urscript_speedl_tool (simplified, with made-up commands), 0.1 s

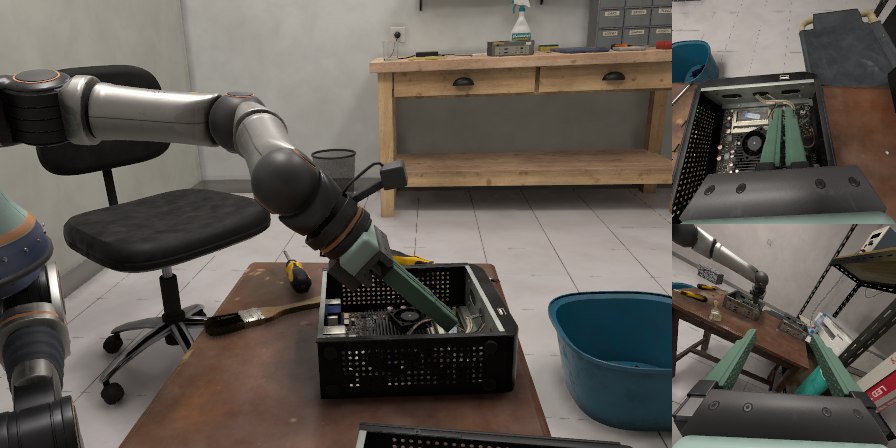R -502 136 473, 99 7 -7, -4 -38 -92, 80. L 104 297 574, 71 70 0, 0 0 -100, 3. Camera 358, -1 31 95, 100 5 0

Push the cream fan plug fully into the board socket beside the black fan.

right: speedl(in_tool([0.000, 0.000, 0.000, 0.00, 0.00, 0.00]), a=5)
right: rq_move(0)
left: speedl(in_tool([0.029, 0.009, 0.047, 0.00, 0.00, 0.00]), a=5)
left: rq_move(234)
